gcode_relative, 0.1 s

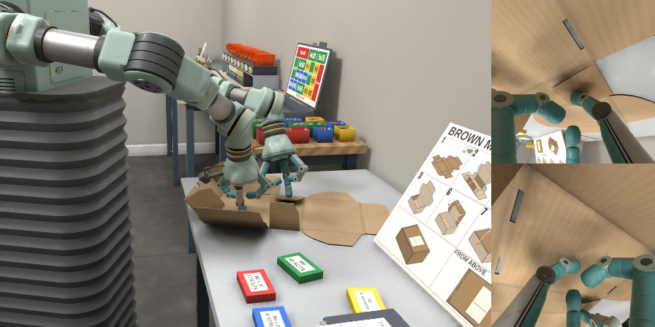R 530 16 11, 4 25 -97, -1 97 25, 12, tips 0 4 143, 17 10 108, -16 10 108. L 635 102 32, 28 -32 -90, 11 95 -31, 12, tips 0 4 149, 17 -10 109, -16 -9 108. Base. Camera 703 -1127 478, -14 95 -29, 99 15 2

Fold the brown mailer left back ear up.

T1 G91 G1 X0.0 Y0.0 Z0.0 A0.0 B0.0 C0.0 S33.4
T2 G91 G1 X0.4 Y10.9 Z8.1 A-3.8 B-0.3 C-1.5 S11.8
